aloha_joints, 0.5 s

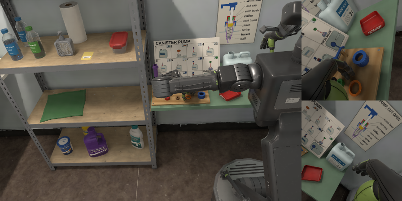R joints 126 15 -79 131 -84 98 -64, 280 3 1078, 0 0 -100, 100 0 0, 96, tips 15 -12 123, 21 106 124, 4 106 125, -13 107 122, -28 104 102. L joints 21 86 -49 105 108 -34 -49, 378 376 761, 1 0 -100, -66 75 0, 56, tips 15 -11 124, 24 -83 125, 6 -82 125, -10 -40 66, -22 -39 60. Torso joints 361. Base. Camera -790 558 1742, 76 3 -65, -3 -100 -9
[0.363, 1.496, -0.850, 1.832, 1.888, -0.600, -0.863, 0.58, 0.015, -0.011, 0.124, 0.024, -0.083, 0.125, 0.006, -0.082, 0.125, -0.010, -0.040, 0.066, -0.022, -0.039, 0.060, 2.193, 0.265, -1.385, 2.288, -1.470, 1.716, -1.110, 1.00, 0.015, -0.012, 0.123, 0.021, 0.106, 0.124, 0.004, 0.106, 0.125, -0.013, 0.107, 0.122, -0.028, 0.104, 0.102, 0.361, 0.000, 0.000, 0.000]

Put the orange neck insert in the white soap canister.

[0.355, 1.483, -0.854, 1.819, 1.886, -0.592, -0.875, 0.59, 0.015, -0.011, 0.124, 0.023, -0.083, 0.125, 0.006, -0.083, 0.125, -0.010, -0.040, 0.067, -0.021, -0.039, 0.059, 2.193, 0.264, -1.386, 2.287, -1.471, 1.716, -1.110, 1.00, 0.015, -0.012, 0.123, 0.021, 0.106, 0.124, 0.004, 0.106, 0.125, -0.013, 0.107, 0.122, -0.028, 0.104, 0.102, 0.361, 0.000, 0.000, 0.000]
